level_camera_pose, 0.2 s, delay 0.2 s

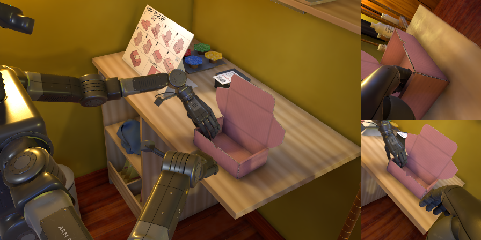R 54 704 717, -7 97 25, 55 -17 82, 80, tips 15 -1 124, 21 94 126, 4 95 126, -13 95 122, -28 96 107. L 118 864 1140, 35 93 14, -50 5 86, 70, tips 15 -10 124, 21 -95 125, 4 -95 125, -13 -92 122, -28 -102 104. Base. Camera 1797, 2 58 81, 100 -4 0
R514676429493597525555483582080t500500500i500500500m500500500r500500500l500500500 L529716535535593514450505586070t500500500i500500500m500500500r500500500l500500500 B500500500

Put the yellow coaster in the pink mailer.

Rr500501500l500501500 L530715534534593516447505585065t500501500i500507500m500507500r500507500l500505502
